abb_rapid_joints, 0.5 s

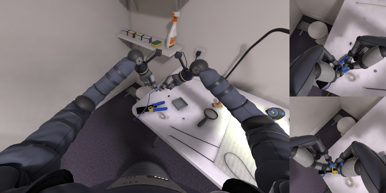R joints 55 39 -48 101 76 -76 76, 538 -73 916, -33 71 -63, 87 -4 -50, 0, tips 10 45 123, 18 48 125, 6 44 69, -10 41 61, -21 40 55. L joints 62 13 -49 88 61 -94 73, 538 -47 916, -44 -47 -76, -87 1 49, 0, tips 16 -36 125, 17 -52 126, 6 -45 63, -10 -43 56, -22 -42 51. Torso joints 615. Base. Head 2 50. Camera 128 3 1323, 65 3 -76, 4 -100 0
T_ROB_R: MoveAbsJ [55.2,38.7,-47.5,101.1,76.1,-76.5,75.8], vmax, fine, tool0;
T_ROB_R: g_MoveTo 0.0;
T_ROB_R: Set_thumb [10.2,45.2,122.7];
T_ROB_R: Set_index [18.2,47.9,124.7];
T_ROB_R: Set_middle [6.4,44.0,69.1];
T_ROB_R: Set_ring [-10.1,40.6,61.4];
T_ROB_R: Set_little [-20.8,40.0,55.3];
T_ROB_L: MoveAbsJ [61.5,12.6,-49.4,88.1,60.5,-93.9,73.1], vmax, fine, tool0;
T_ROB_L: g_MoveTo 0.0;
T_ROB_L: Set_thumb [15.6,-36.4,124.6];
T_ROB_L: Set_index [17.1,-52.2,125.9];
T_ROB_L: Set_middle [6.4,-45.3,62.7];
T_ROB_L: Set_ring [-9.8,-43.0,56.2];
T_ROB_L: Set_little [-21.6,-42.0,51.2];
Set_torso [615.3];
Set_base [0.0,0.0,0.0];
Set_head [2.4,49.6];

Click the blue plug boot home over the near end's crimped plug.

T_ROB_R: MoveAbsJ [55.1,38.8,-47.5,101.4,76.2,-76.5,76.0], vmax, fine, tool0;
T_ROB_R: Set_thumb [16.2,60.8,117.2];
T_ROB_R: Set_index [20.1,30.9,116.7];
T_ROB_R: Set_middle [6.4,44.1,63.2];
T_ROB_R: Set_ring [-10.1,41.5,56.7];
T_ROB_R: Set_little [-21.2,41.0,51.8];
T_ROB_L: MoveAbsJ [61.5,12.5,-49.5,88.1,60.4,-93.9,73.1], vmax, fine, tool0;
T_ROB_L: Set_thumb [22.2,-55.8,117.7];
T_ROB_L: Set_index [19.4,-34.4,118.2];
T_ROB_L: Set_middle [6.4,-44.9,63.1];
T_ROB_L: Set_ring [-10.0,-42.3,55.8];
T_ROB_L: Set_little [-21.3,-41.1,51.3];
